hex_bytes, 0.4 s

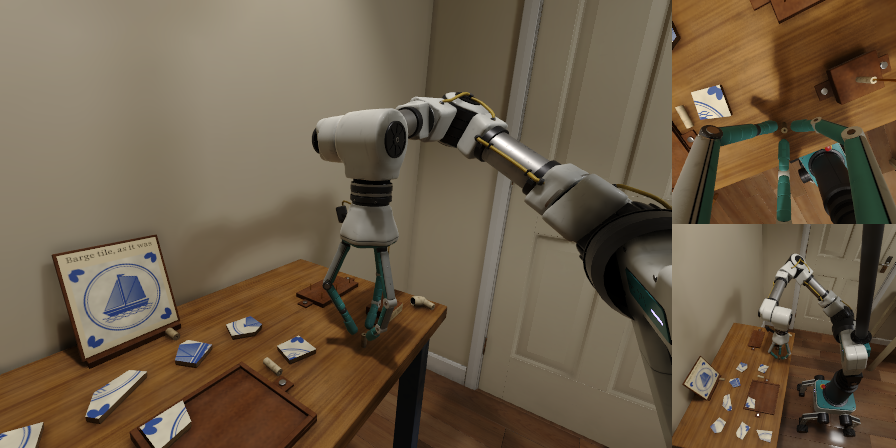R 53 278 432, 1 100 0, 100 -1 -2, 20, tips 0 -16 200, 15 9 200, -14 8 199. Camera 313, 1 24 97, 100 -3 0

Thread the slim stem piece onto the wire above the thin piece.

7F3806870800800800E25800800800800800800800800800
